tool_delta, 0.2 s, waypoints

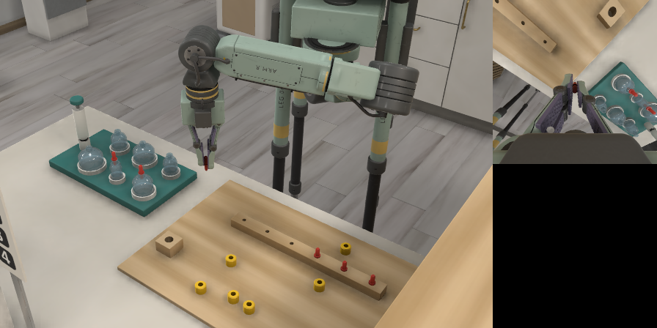R -83 737 1059, 1 100 0, -100 1 -6, 7. Camera 883, 0 58 81, 100 0 0

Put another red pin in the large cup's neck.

R467546497499500500498
